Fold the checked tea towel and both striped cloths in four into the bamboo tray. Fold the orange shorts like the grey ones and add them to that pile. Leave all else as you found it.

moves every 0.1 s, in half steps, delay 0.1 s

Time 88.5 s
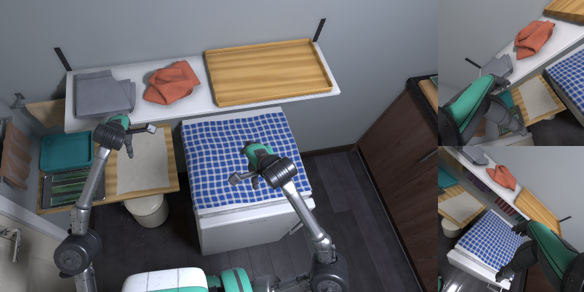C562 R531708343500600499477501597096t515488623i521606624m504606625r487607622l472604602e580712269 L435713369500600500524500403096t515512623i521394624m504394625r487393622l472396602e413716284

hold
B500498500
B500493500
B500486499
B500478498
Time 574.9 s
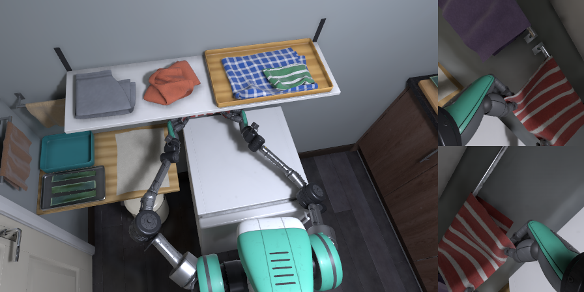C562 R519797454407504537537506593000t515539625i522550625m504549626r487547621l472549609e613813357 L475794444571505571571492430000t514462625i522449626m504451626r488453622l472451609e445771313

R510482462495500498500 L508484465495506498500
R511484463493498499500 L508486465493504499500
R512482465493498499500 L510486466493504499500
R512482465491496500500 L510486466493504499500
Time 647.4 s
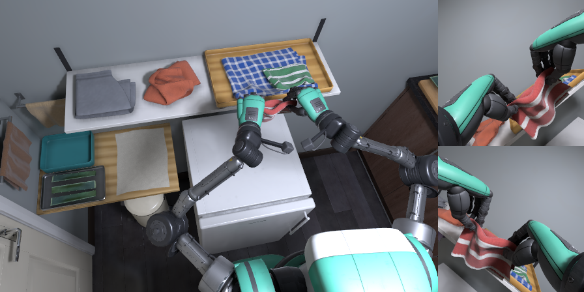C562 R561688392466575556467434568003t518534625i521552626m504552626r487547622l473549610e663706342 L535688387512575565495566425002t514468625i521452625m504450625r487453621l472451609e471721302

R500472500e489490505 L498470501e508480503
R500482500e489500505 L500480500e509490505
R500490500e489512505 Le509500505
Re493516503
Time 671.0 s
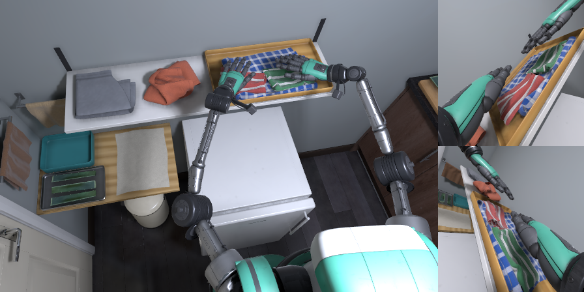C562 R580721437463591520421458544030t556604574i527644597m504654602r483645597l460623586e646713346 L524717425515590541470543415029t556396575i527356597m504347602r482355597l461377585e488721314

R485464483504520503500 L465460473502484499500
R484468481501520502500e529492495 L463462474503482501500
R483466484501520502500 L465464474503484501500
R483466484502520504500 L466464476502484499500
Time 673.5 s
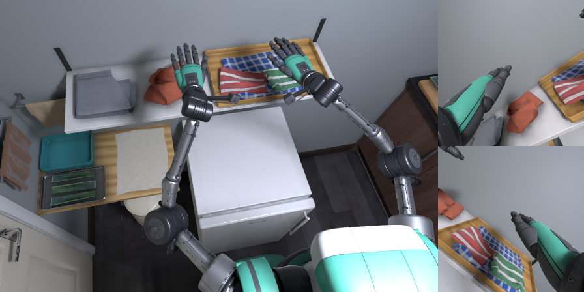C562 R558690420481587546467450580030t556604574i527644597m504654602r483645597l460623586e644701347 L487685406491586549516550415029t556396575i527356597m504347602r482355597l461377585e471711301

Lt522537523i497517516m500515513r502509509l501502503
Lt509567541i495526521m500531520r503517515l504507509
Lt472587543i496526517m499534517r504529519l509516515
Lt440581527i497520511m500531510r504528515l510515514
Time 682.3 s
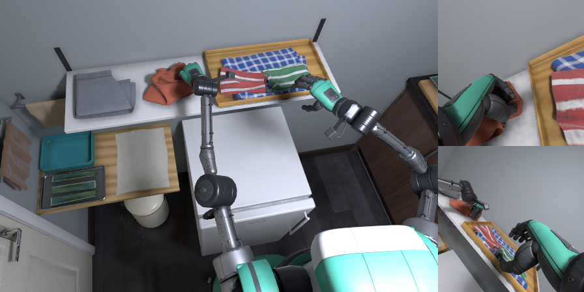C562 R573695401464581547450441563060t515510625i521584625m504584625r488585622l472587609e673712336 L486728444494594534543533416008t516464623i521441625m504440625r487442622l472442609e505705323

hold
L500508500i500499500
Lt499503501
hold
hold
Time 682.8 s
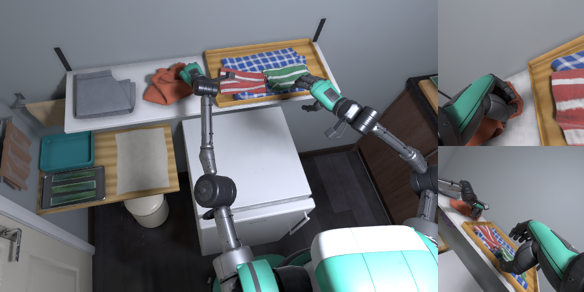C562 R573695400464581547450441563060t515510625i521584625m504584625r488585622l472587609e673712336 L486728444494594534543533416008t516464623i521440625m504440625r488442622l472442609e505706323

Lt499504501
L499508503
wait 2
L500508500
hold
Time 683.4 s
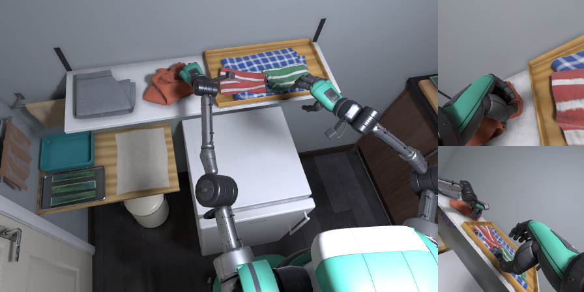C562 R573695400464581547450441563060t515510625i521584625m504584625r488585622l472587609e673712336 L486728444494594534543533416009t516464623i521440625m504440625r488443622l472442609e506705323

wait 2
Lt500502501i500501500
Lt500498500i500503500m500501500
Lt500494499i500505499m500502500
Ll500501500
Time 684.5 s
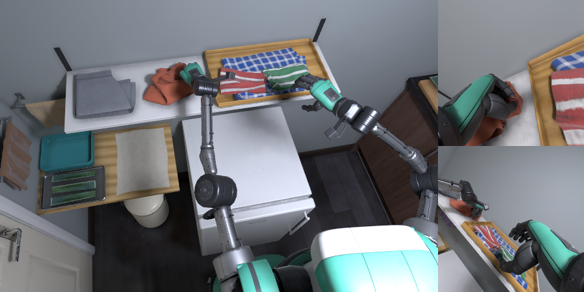C562 R573695401464581547450441563060t515510625i521584625m504584625r488585622l472587609e673712336 L486729444494594534543533416000t516459622i521444624m504443624r487443622l472444609e505706323

Lt500497499l500501500
Lt500496499i500503499l500501500
L498508501m500502500r500501500l500502500
Li500504499
L500508500
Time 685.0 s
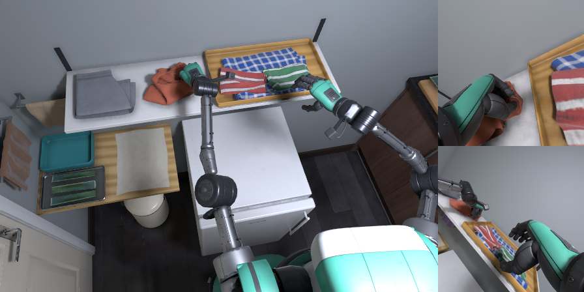C562 R573695400464581547450441563060t515510625i521584625m504584625r488585622l472587609e673712336 L486729444494594534543533416000t516459622i521445625m504444625r488443621l473446609e506705323

Lt500496499m500502499
Lt500495499l500501500
hold
Li499505498
Lt500495498m500502499l500501500
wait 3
L500498500m500502500
L501496497t501490496i500507497m500503499r500502499
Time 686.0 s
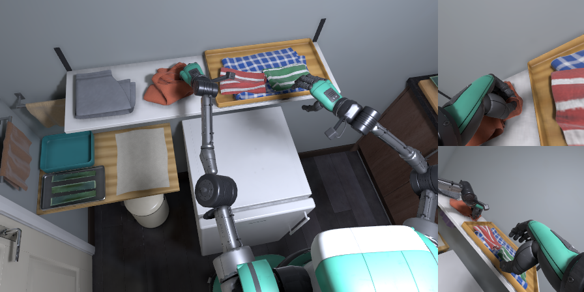C562 R573695400464581547450441563060t515510625i521584625m504584625r488585622l472587609e673712336 L486729444494594534543533416000t515458623i521445625m504445624r487443622l472448609e506705323

L501488493t501489496i500508497
L500478491t501491497i500507498
L501466488t500496499i499505499m500501500r501500500
L504458485504502503500t500498500i499504499r500499500
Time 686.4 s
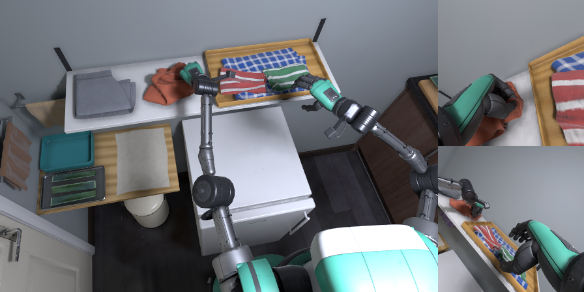C562 R573695401464581546450441564060t515510625i521584625m504584625r488585622l472587609e673712336 L486726443494594533543532416000t515458623i522444625m504446624r487445621l472448609e504706323

L503456483506502504500l500501500
L502458481507502505500t501496499i500505499
L500458482507504505500
L499460480507504505500m500501500l500501500
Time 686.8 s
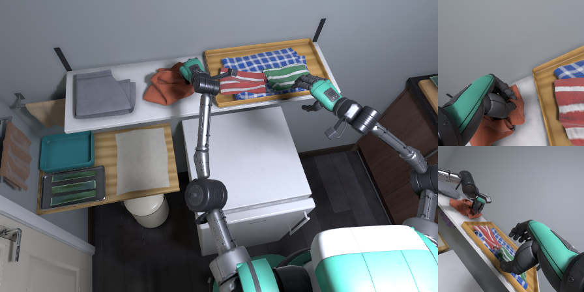C562 R573695401464581546450441563060t515510625i521584625m504584625r488585622l472587609e673712336 L486718440492593537542537417000t515458623i521445626m504446625r487444621l472448609e498708321

L499458480506504504500m500502500
L501460479506502504500r500499500
L501460479507502505500l500501500
L502462477507504505500i499505498
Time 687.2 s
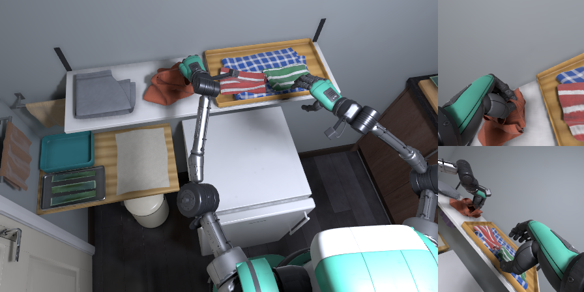C562 R573695401464581546450441564060t515510625i521584625m504584625r488585622l472587609e673712336 L486708436490590542538543418000t515459624i521446626m504447625r487443621l473449609e492711317

L500462478507504505500
L502462477507502505500
L502462477507502505500
L504464476507504505500
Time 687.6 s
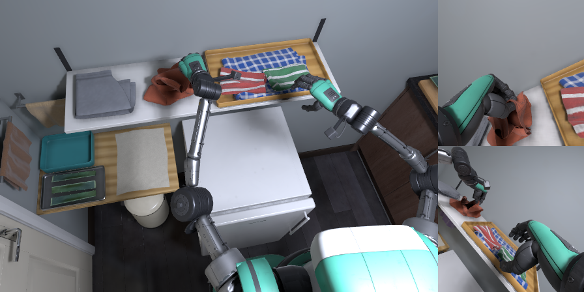C562 R573695401464581546450441564060t515510625i521584625m504584625r488585622l472587609e673712336 L486701432487587547535548420000t515459623i521446626m504447625r487443621l473450609e488711315

L503464474509504505500e478502486
L503464474509502505500e477498484
L502464472509502505500
L504464471507502505500
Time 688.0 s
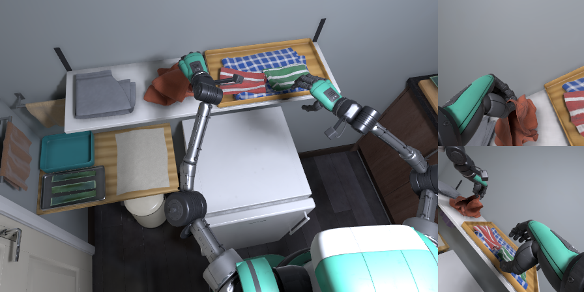C562 R573695401464581546450441564060t515510625i521584625m504584625r488585622l472587609e673712336 L487694427485584552531554422000t515459623i521446626m504447625r487443621l473450609e484712312

L504466471507502505500
L504464471509502505500
L506466471509504505500
L504468471507504505500
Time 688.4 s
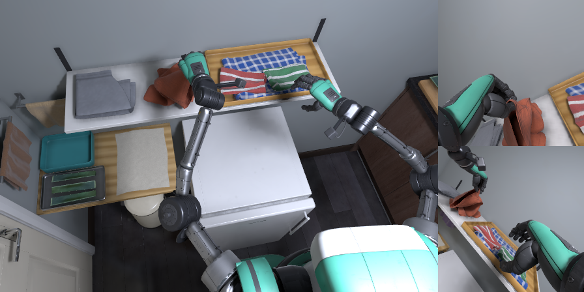C562 R573695401464581546450441564060t515510625i521584625m504584625r488585622l472587609e673712336 L488686421483580558528560425000t515459623i521446626m504447625r487443621l473450609e480712309

L503472474507502505500
L502476477506502504500
L505482482504502503500
L503488488504500503500
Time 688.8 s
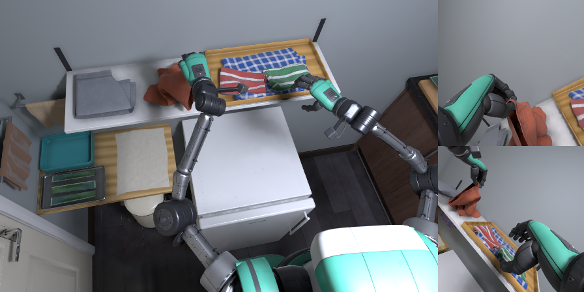C562 R573695401464581546450441564060t515510625i521584625m504584625r488585622l472587609e673712336 L488680416481576562524565428000t515459623i521445626m504447625r487443621l473450609e477713307

L501492493
L501496497500500500500
L500498500
hold
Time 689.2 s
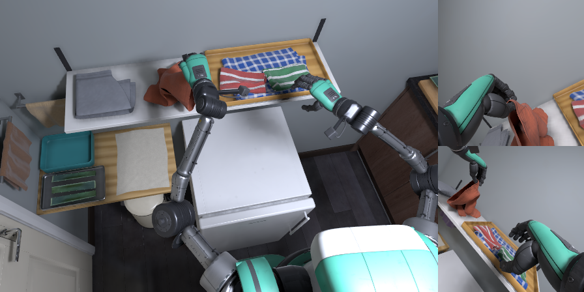C562 R573695401464581546450441564060t515510625i521584625m504584625r488585622l472587609e673712336 L489678414480575563523566429000t515459623i521445626m504447625r487443621l473450609e476713306

hold
L501494497
L500488496
L502482495503502501500
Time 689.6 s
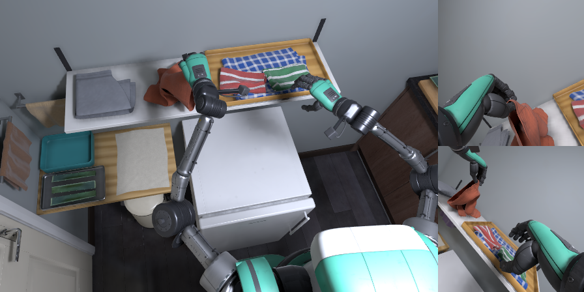C562 R573695401464581546450441564060t515510625i521584625m504584625r488585622l472587609e673712336 L489678414480575563523566429000t515459623i521445626m504447625r487443621l473450609e476712306

L503480492
L502474490504500503500
L501468488505500502500
L503466488505502502500
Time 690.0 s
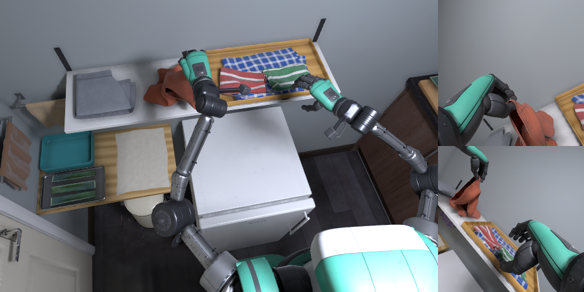C562 R573695401464581546450441564060t515510625i521584625m504584625r488585622l472587609e673712336 L489673412480573565522568430000t515459623i521445626m504447625r487443621l473450609e476711306

L505466487
L504466485503502501500
L504466485505502502500
L504466485505502502500e493484495
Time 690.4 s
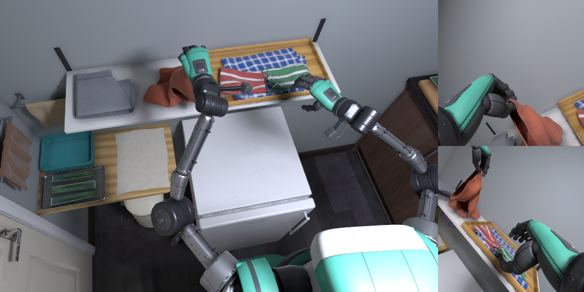C562 R573695401464581546450441564060t515510625i521584625m504584625r488585622l472587609e673712336 L490666410480571567520570432000t515459623i521445626m504447625r487443621l473450609e476709306

L504468485505502502500
L503470483
L503470483504500500500
L503470483504502500500
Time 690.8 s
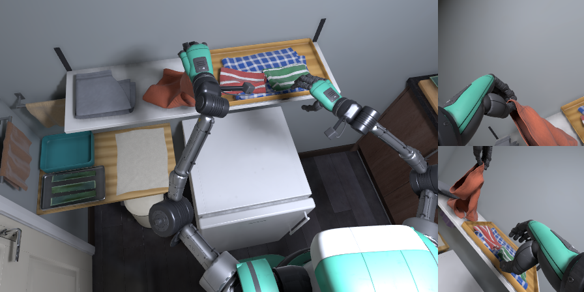C562 R573695401464581546450441564060t515510625i521584625m504584625r488585622l472587609e673712336 L491659406480568570519573434000t515459623i521445626m504447625r487443621l473450609e475705306

L505470482505502502500t501493498i500506498
L505470482504502503500t501492498i500507498m501502499
L505470482504502503500t501490496i500508497
L507468481503504501500t501488496i499509497m500503498
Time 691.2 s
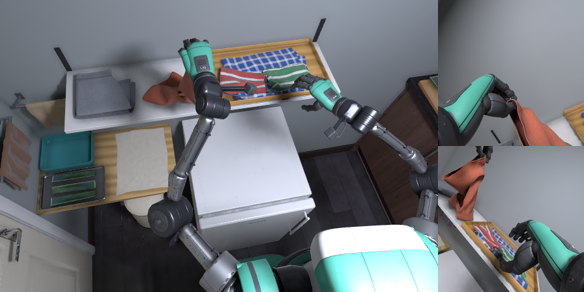C562 R573695401464581546450441564060t515510625i521584625m504584625r488585622l472587609e673712336 L491653403481566572517575436000t515459624i521445626m504447625r487443621l473450609e475704305

L507468479504504500500t501487495i499510496m500504498l500501500
L507466479t501486495
L507468479504502500500
L509468478504504500500
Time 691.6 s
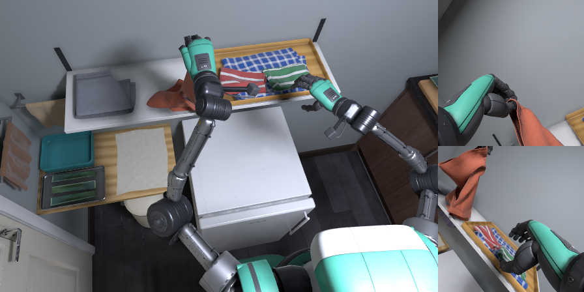C562 R573695401464581546450441564060t515510625i521584625m504584625r488585622l472587609e673712336 L493647399482564574516576437000t515458624i522446626m504448625r487443621l473451609e475702305

L509468478504504503500
L511470477504504503500
L511472477
L511474477504502500500
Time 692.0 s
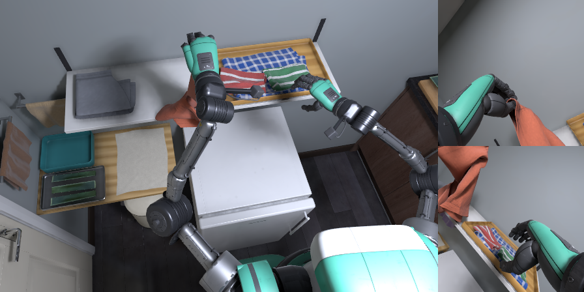C562 R573695401464581546450441564060t515510625i521584625m504584625r488585622l472587609e673712336 L495641395483562577513578439000t515458624i522445626m504448625r487443621l473451609e475699305

L513476476504504500500
L513480476504504500500
L513484476503504501500
L513488476503504501500
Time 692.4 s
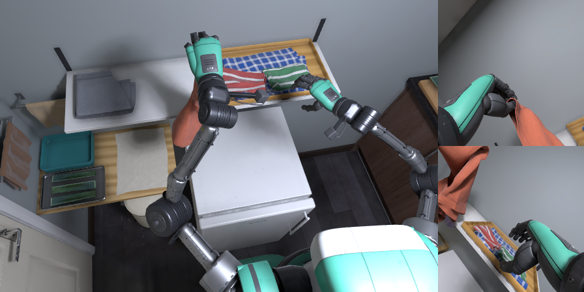C562 R573695401464581546450441564060t515510625i521584625m504584625r488585622l472587609e673712336 L498636390485560579511580441000t515458624i522445626m504448625r487443621l473451609e475698305

L513490476503504501500
L515492475500504500500
L517494476500504500500
L519494475500504500500
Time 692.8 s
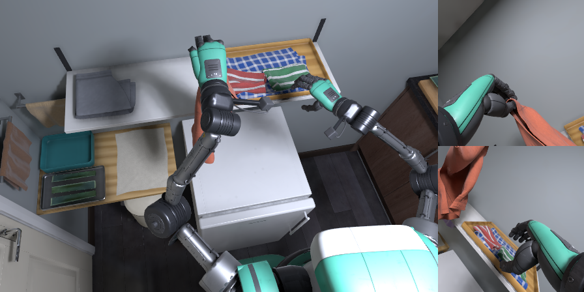C562 R573695401464581546450441564060t515510625i521584625m504584625r488585622l472587609e673712336 L501634385487559580509581442000t515458624i522445626m504448625r487443621l473451609e474698304

L522494476500506500500
L524492475500506500500e495494494
L524494475500506500500
L525496474500506500500
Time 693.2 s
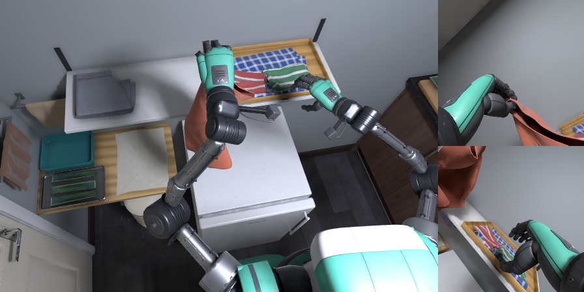C562 R573695401464581546450441564060t515510625i521584625m504584625r488585622l472587609e673712336 L505633381490558581507581442000t515458624i522445626m504448625r487443621l473451609e473697303

L525496474
L528496475500504500500
L528496475500506500500
L527496478500506500500
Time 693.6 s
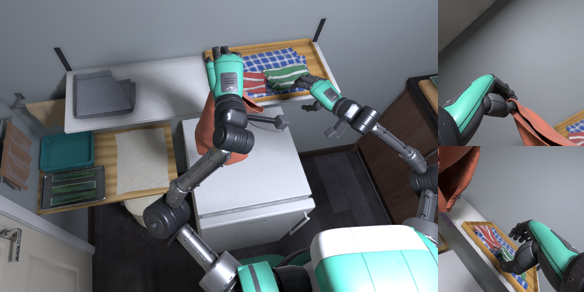C562 R573695401464581546450441564060t515510625i521584625m504584625r488585622l472587609e673712336 L512633375493558581505581442000t515458624i522445626m504448625r487443621l473451609e474696303

L522498481498504501500
L515500486
L511498490500502500500
L506498495
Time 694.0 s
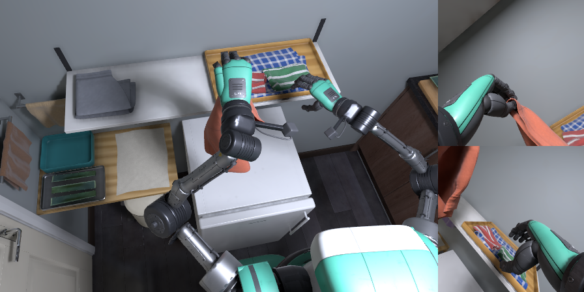C562 R573695401464581546450441564060t515510625i521584625m504584625r488585622l472587609e673712336 L515633372495559581503581441000t515458624i522445626m504448625r487443621l473451609e474695304

hold
hold
hold
R502502499 L499502498
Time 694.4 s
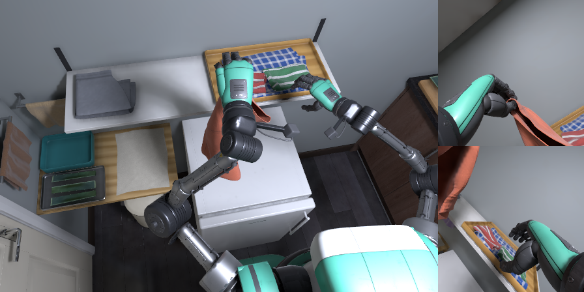C562 R573695401464581546450441564060t515510625i521584625m504584625r488585622l472587609e673712336 L516632372495559581503581441000t515458624i522445626m504448625r487443621l473451609e474695304

R502508499e496518502 L499508498e504512505
R500518500e491536504 L500518500e507526510
R500532500e487552506 L501532502e511538513
R501538502e489558505 L501538502e510546511
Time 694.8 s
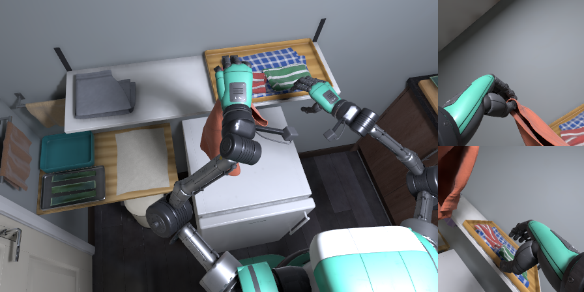C562 R573698401463581546450441563060t515510625i521584625m504584625r488585622l472587609e672715336 L516636371495559581503581441000t515458624i522445626m504448625r487443621l473451609e475698305

R500552500e491566504 L500550500e508556512
R500556500e493568503 L500554500e505560511
R500554500e493564503 L500554500e504558509
R500550500e494558505 L500550500e504552509
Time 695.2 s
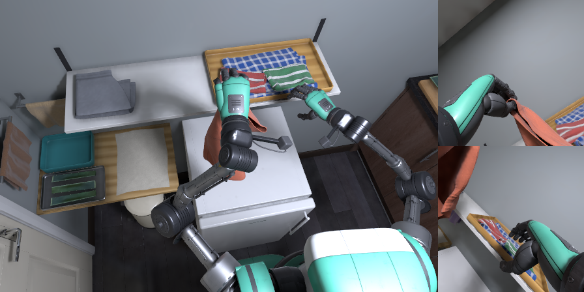C562 R573709401464581546450441564060t515510625i521584625m504584625r488585622l472587609e671729337 L515647372495559581503581441000t515458624i522445626m504448625r487443621l473451609e476709307

R500542500e492554506 L500542500e505546511
R500540500e493550508 L500538500e505540511
R500544500e495552507 L500542500e505544511
R500546500e495556507 L500546500e503548512
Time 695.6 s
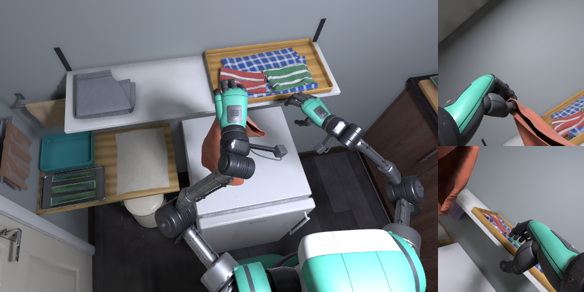C562 R573719401464581546450441564060t515510625i521584625m504585625r488585622l472587609e669741338 L515656372495559581503581441000t515458624i522445626m504448625r487443621l473451609e477720309

R500546500e493556508 L500546500e503548512
R500544500e493554508 L500544500e503546512
R500540500e494552510 L500540500499500498500e504542513
R500544500499500498500e494554510 L500542500e504544513
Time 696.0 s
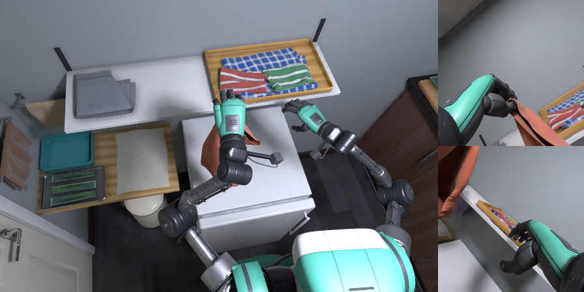C562 R573729401464581546450441564060t515510625i521584625m504584625r488585622l472587609e668753340 L515667372495559581503581441000t515458624i522445626m504448625r487443621l473451609e477731311

R500544500e494554510 L500544500e504546513
R500542500e495552509 L500542500e502544514
R499540498e495552509 L499540498e502542514
R499540498e495552509 L501540497e502542514
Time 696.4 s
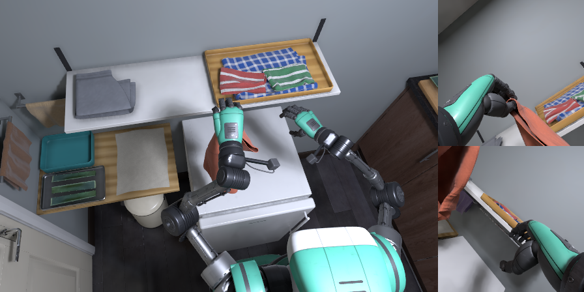C562 R573738401464581546450442564060t515510625i521584625m504584625r488585622l472587609e667764342 L515676373496559581504581441000t515458624i522445626m504448625r487443621l473451609e478740314

R502538499e495550509 L501538497e502540514
R502538499e495550509 L502538499e503540516
R501536497e494552510 L501536497e503538516
R499530498e491548513 L501530497e506532517
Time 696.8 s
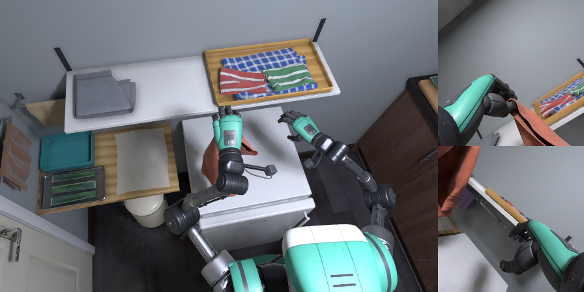C562 R573747401464581546450442564060t515510625i521584625m504584625r488585622l472587609e665777344 L516685372496559581504581441000t515458624i522445626m504448625r487443621l473451609e479751318

R499522498e488542517 L500520496e509524518
R501508497501500502500e490526511 L500508496501500502500e509514514
R501500497e495512504 L500500496
hold
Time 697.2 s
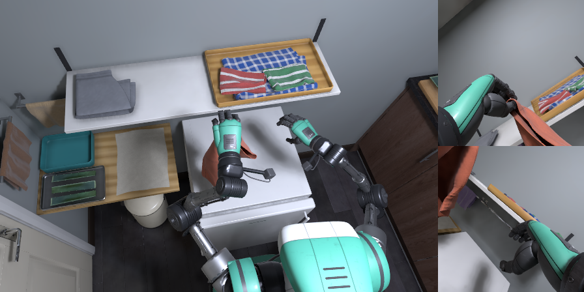C562 R573750401464581546450441564060t515510625i521584625m504585625r488585622l472587609e664783347 L515687372495559581503581441000t515458624i522445626m504448625r487443621l473451609e480754321

hold
hold
hold
hold
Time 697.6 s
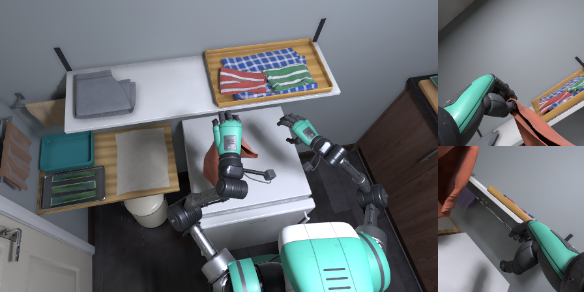C562 R573749400464581546450441563060t515510625i521584625m504584625r488585622l472587609e663783347 L515687371495559581503581441000t515458624i522445626m504448625r487443621l473451609e480754321

hold
hold
hold
hold
